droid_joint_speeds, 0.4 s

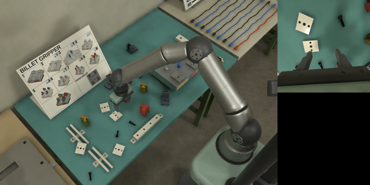R joints 4 45 36 94 -32 52 44, 560 194 65, -1 -1 -100, 0 -100 1, 66. Torso joints 539. Base. Camera -17 663 1251, 40 -40 -82, -71 -71 0

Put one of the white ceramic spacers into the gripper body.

[-0.20, 0.18, -0.02, -0.17, -0.07, -0.01, 0.17, 0.40, -0.002, 0.000, 0.000, 0.000]
